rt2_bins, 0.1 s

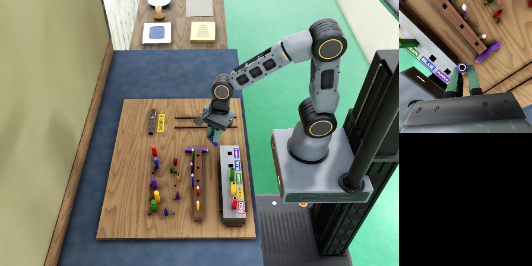R 421 45 124, 15 23 -96, 83 -55 0, 14. Base. Camera 466 934 1088, 0 -68 -73, -100 0 -1

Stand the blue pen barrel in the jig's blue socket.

0 122 135 130 144 121 148 229 128 128 128
